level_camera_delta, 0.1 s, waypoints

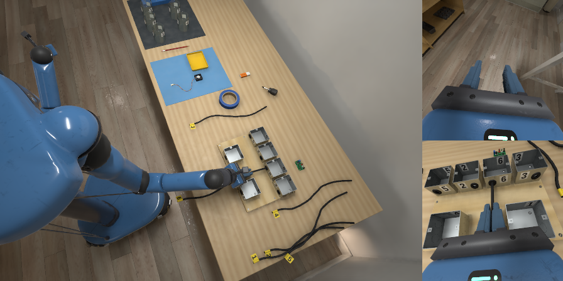R 229 985 292, 74 60 30, 39 -2 -92, 7. L -760 886 865, -45 57 68, 83 0 55, 48. Base. Camera 1048, 6 91 41, 100 -6 0

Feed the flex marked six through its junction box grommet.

R500500500500500500493 L500499500499502500500
